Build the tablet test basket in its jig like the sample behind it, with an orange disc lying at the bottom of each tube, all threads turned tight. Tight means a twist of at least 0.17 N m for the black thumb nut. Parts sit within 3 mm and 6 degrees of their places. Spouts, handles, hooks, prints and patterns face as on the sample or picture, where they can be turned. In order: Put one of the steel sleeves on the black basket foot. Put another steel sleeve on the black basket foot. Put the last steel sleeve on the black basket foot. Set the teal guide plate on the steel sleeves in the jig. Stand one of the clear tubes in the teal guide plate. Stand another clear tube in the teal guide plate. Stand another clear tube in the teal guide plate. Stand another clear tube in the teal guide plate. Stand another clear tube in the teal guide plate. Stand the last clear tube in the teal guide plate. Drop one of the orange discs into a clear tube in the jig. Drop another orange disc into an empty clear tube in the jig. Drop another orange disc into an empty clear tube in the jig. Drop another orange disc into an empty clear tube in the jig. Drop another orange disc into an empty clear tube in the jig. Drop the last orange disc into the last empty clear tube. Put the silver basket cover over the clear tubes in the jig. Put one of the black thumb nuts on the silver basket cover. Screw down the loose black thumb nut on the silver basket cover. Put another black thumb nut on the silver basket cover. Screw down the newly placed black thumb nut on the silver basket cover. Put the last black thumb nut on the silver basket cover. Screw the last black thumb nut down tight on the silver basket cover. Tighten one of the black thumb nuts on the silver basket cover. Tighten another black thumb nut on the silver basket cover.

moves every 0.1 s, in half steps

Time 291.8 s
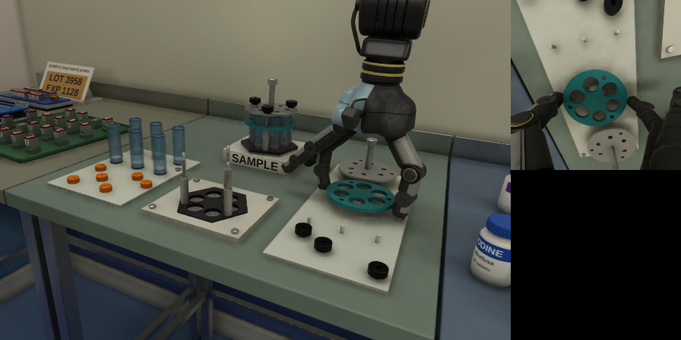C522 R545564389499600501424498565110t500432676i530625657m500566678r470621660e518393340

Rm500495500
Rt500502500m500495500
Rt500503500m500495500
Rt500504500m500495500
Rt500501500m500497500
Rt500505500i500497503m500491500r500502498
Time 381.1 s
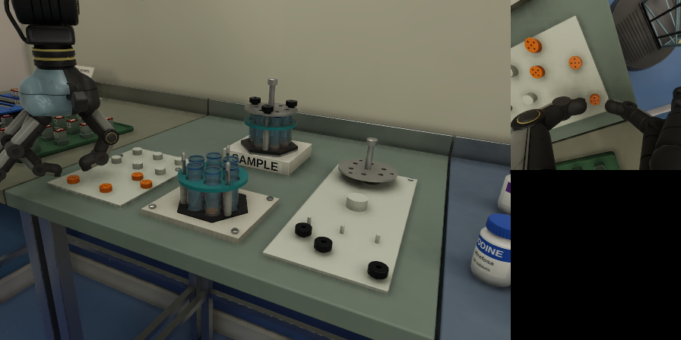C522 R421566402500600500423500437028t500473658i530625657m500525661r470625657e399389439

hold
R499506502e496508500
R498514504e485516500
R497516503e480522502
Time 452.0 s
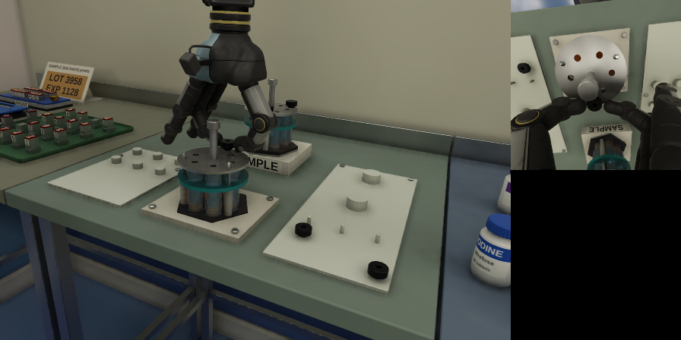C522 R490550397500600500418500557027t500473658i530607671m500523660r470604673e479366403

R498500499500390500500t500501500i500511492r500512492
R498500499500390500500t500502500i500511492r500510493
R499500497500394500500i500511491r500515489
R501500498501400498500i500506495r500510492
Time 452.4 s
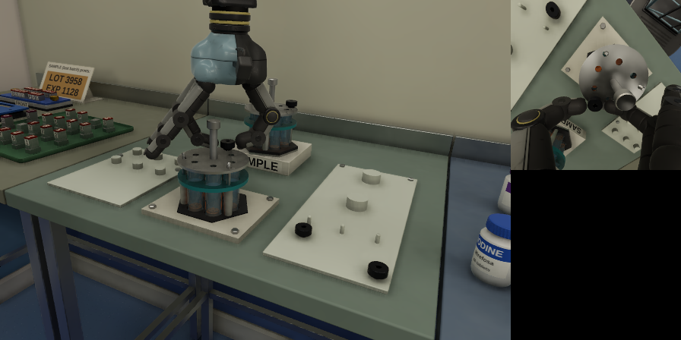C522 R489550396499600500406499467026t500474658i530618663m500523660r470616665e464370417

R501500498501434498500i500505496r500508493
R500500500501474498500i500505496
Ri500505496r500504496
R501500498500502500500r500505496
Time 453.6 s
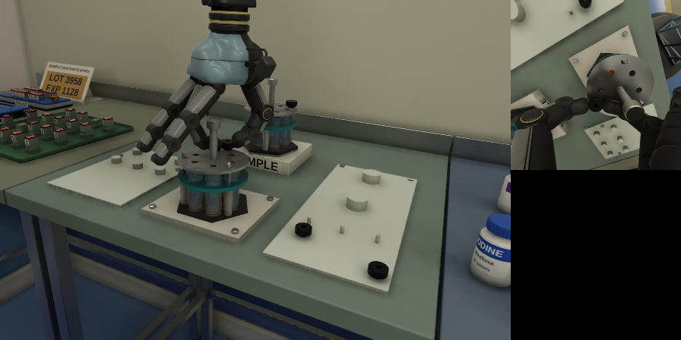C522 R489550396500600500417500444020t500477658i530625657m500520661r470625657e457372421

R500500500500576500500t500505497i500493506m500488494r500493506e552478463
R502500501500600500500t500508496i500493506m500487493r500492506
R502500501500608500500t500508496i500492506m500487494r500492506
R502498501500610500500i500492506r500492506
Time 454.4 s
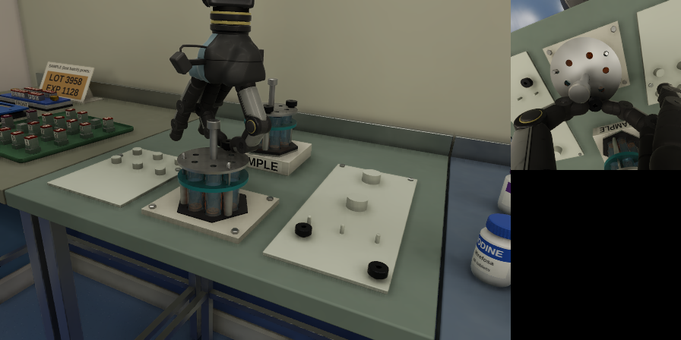C522 R490550396500600500431500573018t500477657i530608670m500518659r470608669e482365401

R500498500500610500500i500493504r500492504
R500498500502580501500i500494503r500491504
R499498502502536501500i500495503r500493504
Ri500496502
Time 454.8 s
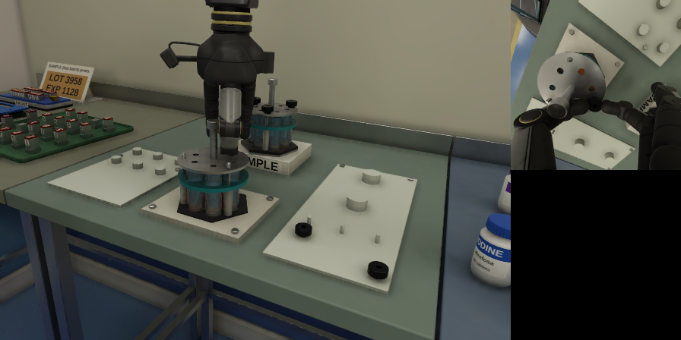C522 R490550396500600500494500600018t500477657i530600674m500518660r470597675e486365397

hold
hold
Ri500498500
R497500501498496499500t500504499i500499500m500494498
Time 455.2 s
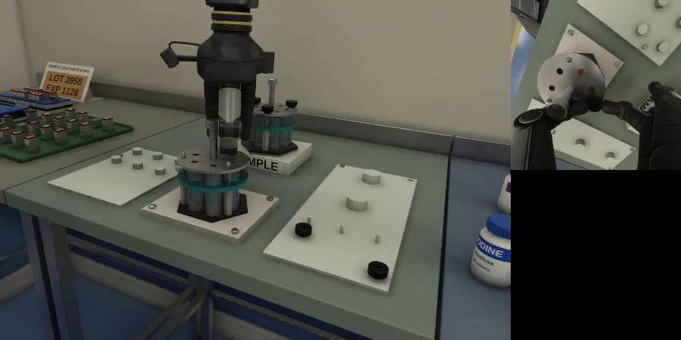C522 R490550396500600500494499600018t500477657i530597676m500518660r470595677e486365397

R497500501498494499500t500499500i500501500m500499500
R499498502500492500500m500501500
R499500502500486500500i500501500
R498500499500448500500t500500499m500501499
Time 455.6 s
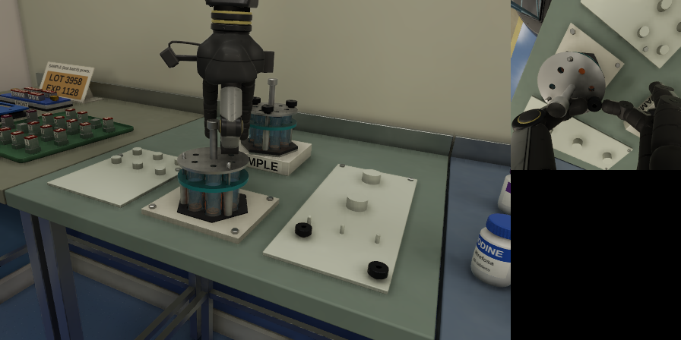C522 R490550396500600500488500599021t500475658i530598675m500519660r470595677e485365397

R497500501501408498500t500499499m500502499
R499500502501390498500t500498500m500503500
R497500501500388500500t500498500
R498500499500390500500
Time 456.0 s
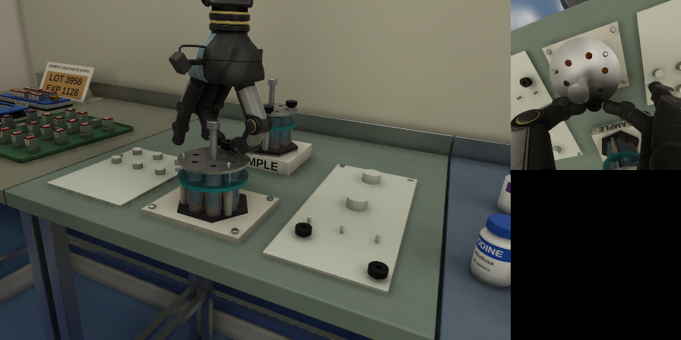C522 R490550397500600500431500572025t500474658i530598675m500521659r470595677e480365402

R501500498500390500500
R498500499500390500500t500501500i500509495m500501500r500510495e431516562
R498500499500390500500i500515491r500517491
R498500499500394500500i500516490r500517490
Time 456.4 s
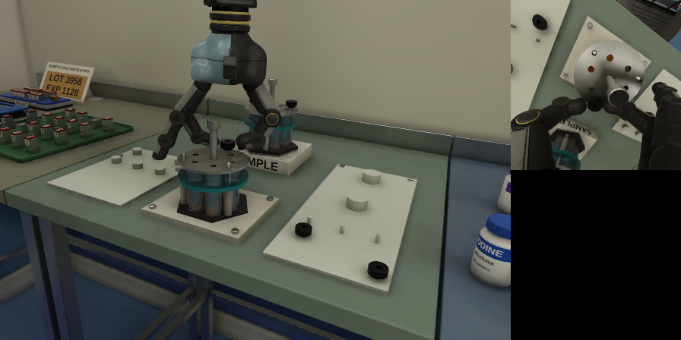C522 R489550396499600500401499486026t500473658i530605672m500523660r470604672e467369414

R501500498501402498500i500515490r500514490
R501500498501434498500i500513490r500511492
R500500500499474497500i500509492r500511491
hold
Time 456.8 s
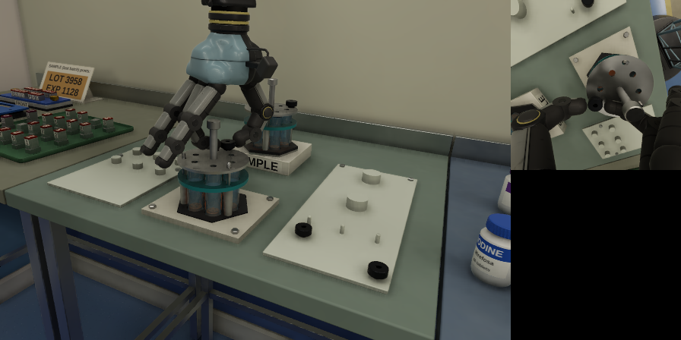C522 R489550396500600500420500441026t500474658i530622660m500523660r470621660e456373422

R501500498500502500500i500503497r500504497
Rr500505496
Rr500504496
Rt500501500m500499500
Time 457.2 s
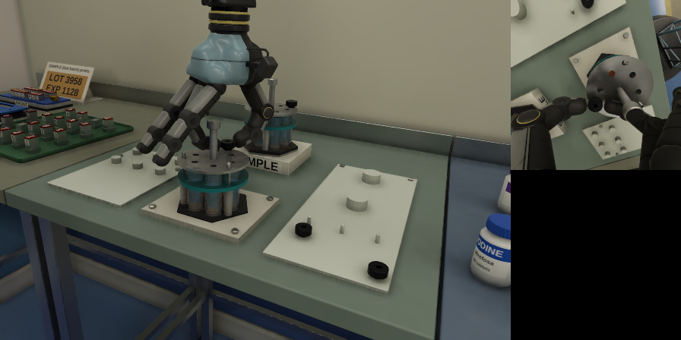C522 R489550396500600500419500441026t500474658i530624657m500523660r470624658e456373422

Rt500505500m500496500
R500500500500504500500m500495500
R500500500500506500500
R500500500500508500500t500499500m500499500
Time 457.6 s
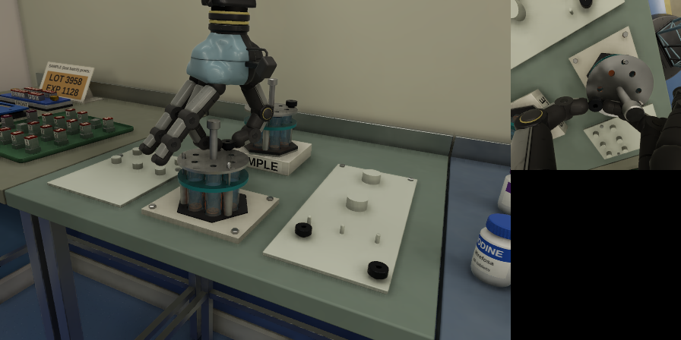C522 R489550396500600500418500443020t500477658i530624657m500520660r470621660e457373422

R500500500500538500500t500502498i500497503m500494497r500502498e521490487
R500500500500576500500t500506497i500493506m500489495r500498502
R501500503500598500500t500508496i500493506m500487493r500494505
R502500501500608500500i500492506m500489494r500493506
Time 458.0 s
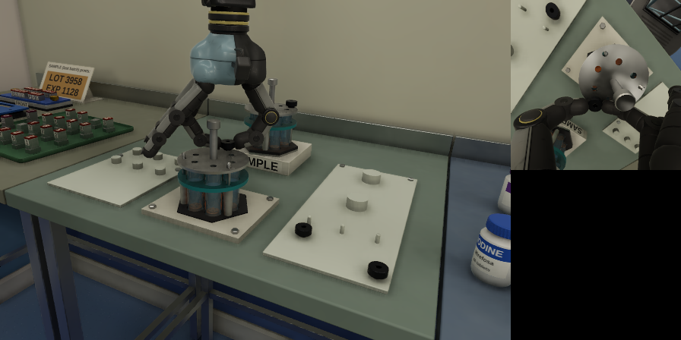C522 R489550396500600500403500478018t500477657i530620661m500519659r470619662e466369415

R502498501500610500500t500508496i500492506m500487494r500492506
R500498500500610500500t500508497i500492506r500494504
R500498500500610500500i500492505r500495503
R500498500500612500500i500492505r500496503
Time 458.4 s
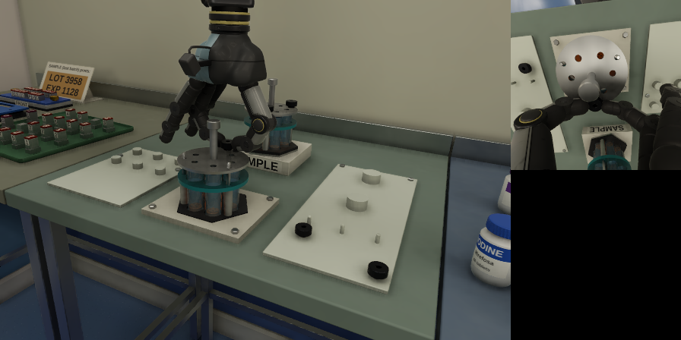C522 R490550397501600500424501565018t500477658i530610668m500518659r470609669e479366404

R500500500502612501500i500492505m500488494r500494503
R500500500502610501500i500492505
R498498499500580500500i500492504r500499500
R497498501500536500500
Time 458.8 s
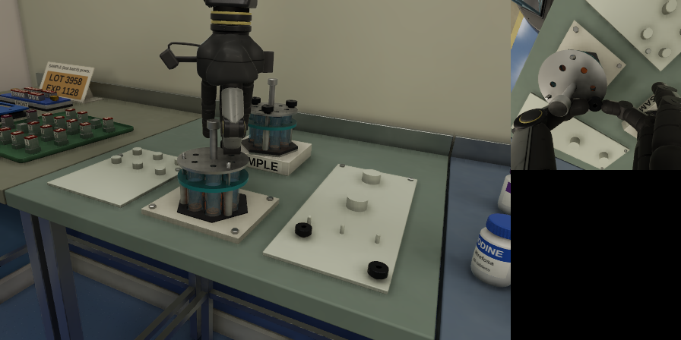C522 R490550396500600500485500599018t500477658i530602673m500518659r470600675e484365399

hold
Ri500497501
Rr500506497
R499500502500496500500t500504498i500499500m500494497r500503498
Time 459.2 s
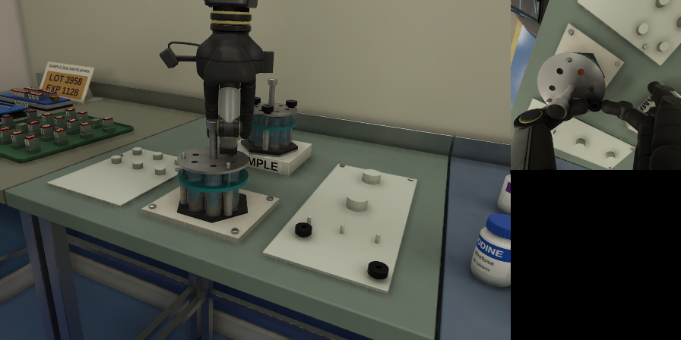C522 R490550396500600500494500600018t500477658i530596676m500518659r470602674e485365398

R499500502500494500500t500499500i500502499m500499500r500499501
R497498501500492500500m500501500r500496502
R497498501500492500500r500495503
R499500502500466500500t500499500m500501500
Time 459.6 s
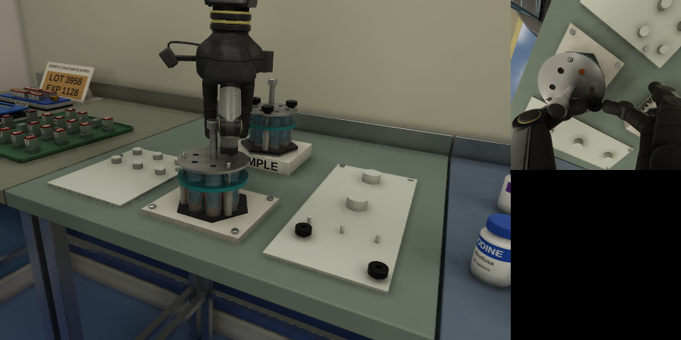C522 R490550396500600500490500600021t500475658i530597675m500520660r470600675e485365398

R499500502500424500500i500504498m500502500r500501500
R499500502500396500500t500498500i500507497m500504500r500507496
R497500501500388500500m500503500
R498500499500388500500t500498499
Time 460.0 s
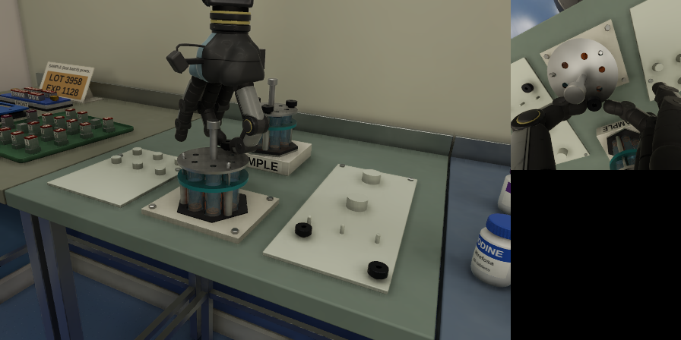C522 R490550397500600500429500571026t500473658i530603672m500523660r470604673e481365402

R499500497500388500500
R499500497500390500500i500502498r500503498e433516561
R498500499500390500500t500501500i500511493r500508494
R498500499500392500500i500515489r500511492
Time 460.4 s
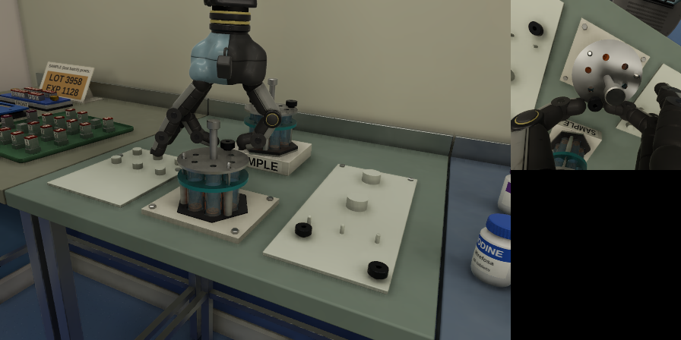C522 R489550396499600500400499505027t500472657i530605671m500523660r470606671e469368413

R500500500501398498500t500502501i500514490r500509494
R503500499501420498500i500510492r500515488
R501500498501458498500i500507495r500510492
Rr500507494
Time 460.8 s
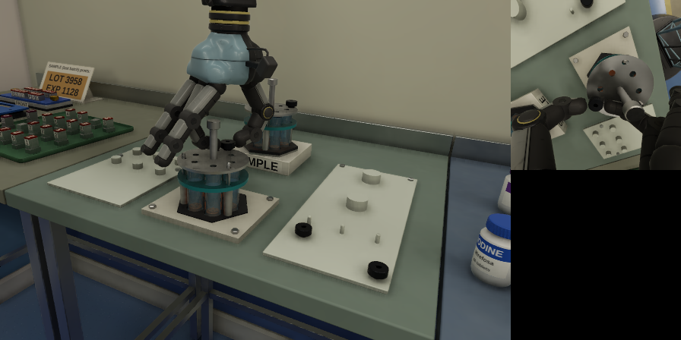C522 R489550396500600500419500441026t500474658i530622659m500523660r470621661e455373423

Ri500502498r500504496
R500500500m500501500r500502498
R499500502t500503500m500497500
R499500502500504500500t500505500m500495500
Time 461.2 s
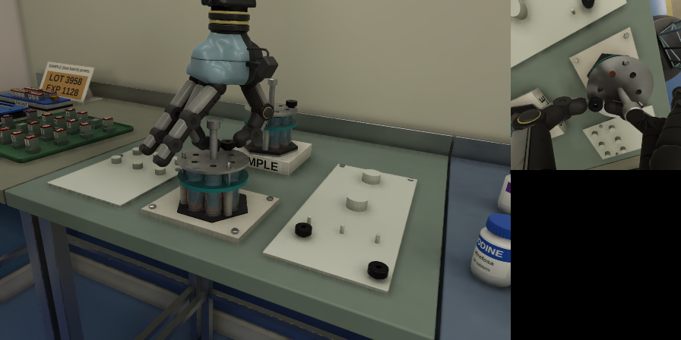C522 R489550396500600501419500441026t500474658i530624657m500523660r470621660e455374423

R500500500500506500500t500505500
R500500500500506500500t500499500m500499500
R500500500500522500500t500501498i500498502m500495497r500502498e512494492
R500500500500560500500t500505497i500494505m500490495r500498501
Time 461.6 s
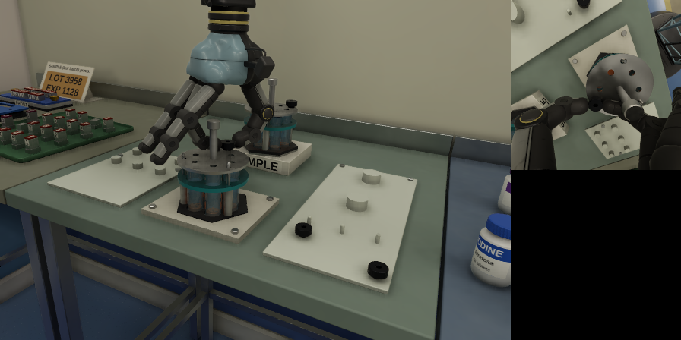C522 R489550396500600500414500448021t500476658i530624657m500520660r470622660e457373422

R502500501500592500500t500508495i500493506m500487493r500494505e570472451
R502498501500606500500t500508496i500492506m500489495r500493506
R500498500499610502500t500509497i500492506m500488495r500494504
R500498500499612502500t500508497i500492506r500495503
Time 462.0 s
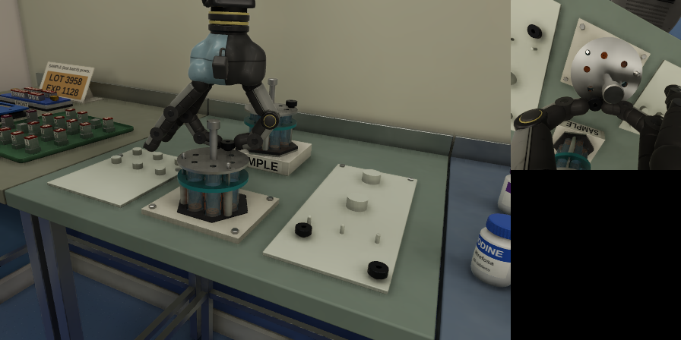C522 R490550397501600500400501510017t500477657i530616663m500518659r470614666e473367410

R500498500500612500500i500492505r500495503
R498500499500610500500t500508496i500492505r500493505
R498500499500610500500i500492505r500492505
R498500499502610501500i500492505r500495503
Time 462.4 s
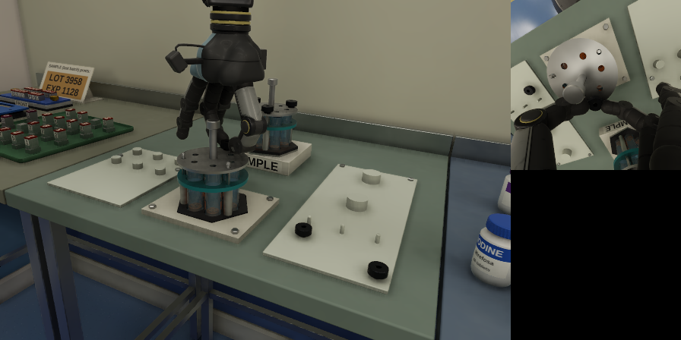C522 R490550397500600500450501587017t500478658i530606671m500518659r470605672e482365401

R498500499502596501500i500492504r500501499
R497500501500554500500i500493504r500500499
R497500503500516500500i500494503r500498501
Rr500496502
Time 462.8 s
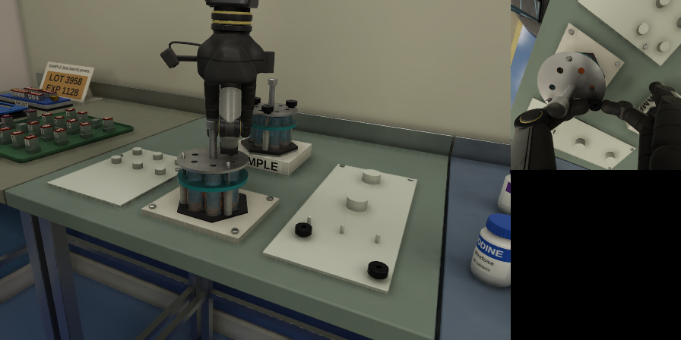C522 R490550396500600500493500600017t500478658i530598675m500518659r470603673e485365398

R497500501500498500500r500495503
Rt500505498m500492497r500498501
R497500501500496500500t500501499i500501500m500498499r500501499
R497500501501492498500t500499500m500501500r500503498
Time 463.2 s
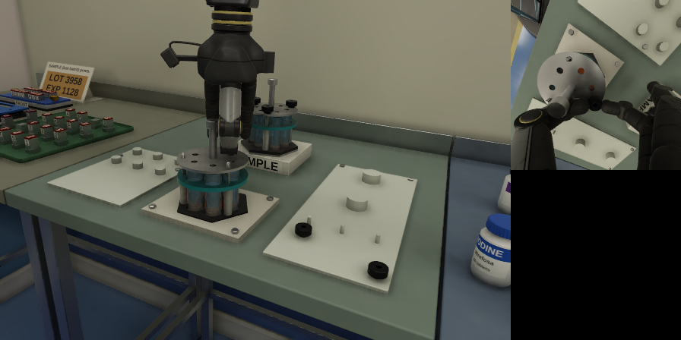C522 R490550396500600500494500600018t500477658i530595676m500518660r470599675e486365397

R497500501501492498500
R497500501500478500500t500499500
R497500501500440500500m500501500
R497500501500404500500t500498500m500503500
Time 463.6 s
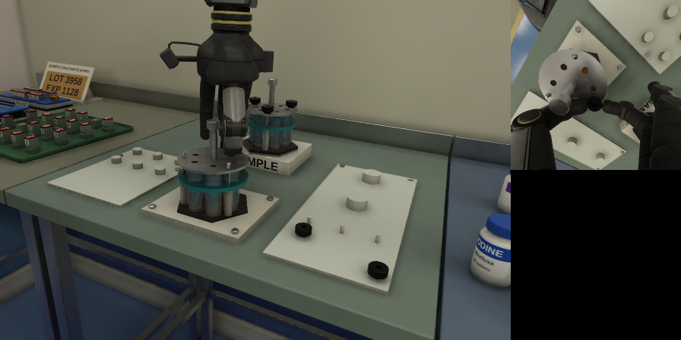C522 R490550396500600500473500596022t500475658i530596676m500520660r470602673e485365398

R497500501500388500500t500498499
R499500502500386500500t500498499
R500500500500388500500e449508548
R498500499501390498500t500501500i500511494m500501500r500509495e430514564
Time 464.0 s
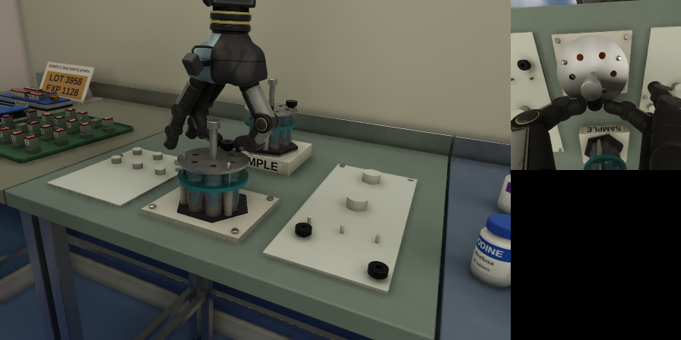C522 R490550397500600500415500553026t500473657i530596676m500522660r470602673e478366405

R496500498500390500500i500515491r500514491e415520573
R498500499500390500500i500516490r500516489
R501500498500394500500i500514490r500513490
R503500499501406498500i500514490r500509493
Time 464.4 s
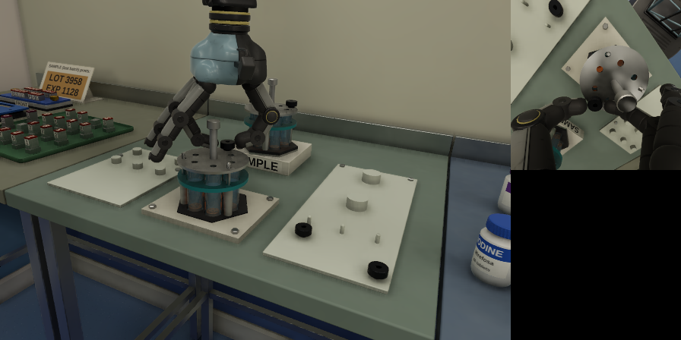C522 R489550396499600500407499464026t500474657i530613666m500523660r470618662e460371419

R501500498501442498500i500510492r500506495
Ri500507495
R500500500
Rr500501499
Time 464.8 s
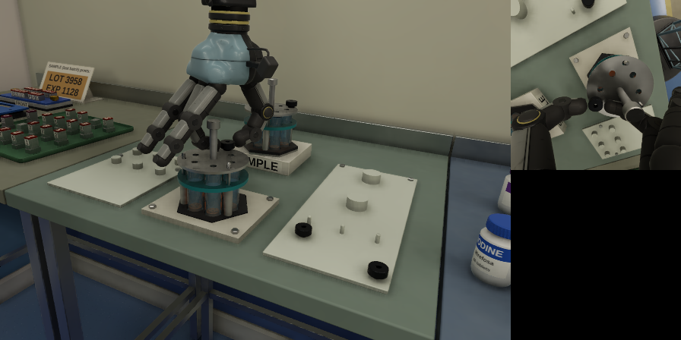C522 R489550396500600500419500441026t500474657i530625657m500523660r470624658e454374423

Rt500502501m500498500
R500500500500502500500t500505501i500501499m500495500
R500500500500504500500
R500500500500506500500t500501500m500495500
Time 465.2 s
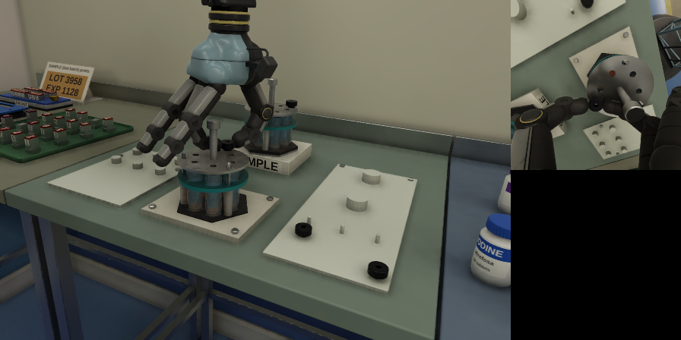C522 R489550396500600500419500442021t500477658i530623658m500521660r470625657e454374423

R500500500500512500500t500501498i500500499m500496497r500498501
R500500500500544500500t500504497i500497503m500491495r500493506
R500500500500582500500t500508496i500493506m500487493r500493506e560476460
R503500499500602500500t500508496i500492506r500492506
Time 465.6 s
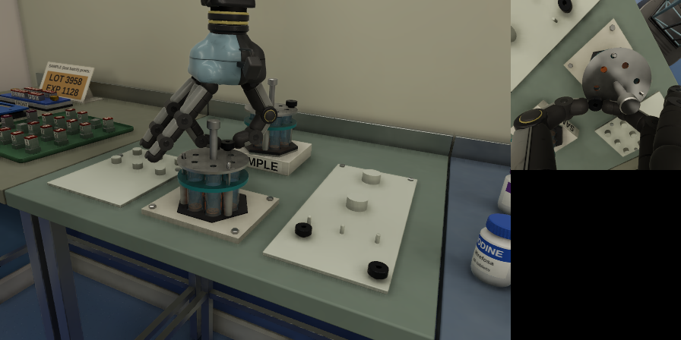C522 R489550396500600500404500472018t500477658i530619662m500518659r470620661e461371419

R502500501500608500500t500509496i500491506r500492506
R500498500500612500500i500493505m500488495r500492506
R500498500500612500500i500492505r500492505
R500500500499610502500i500492505r500492505
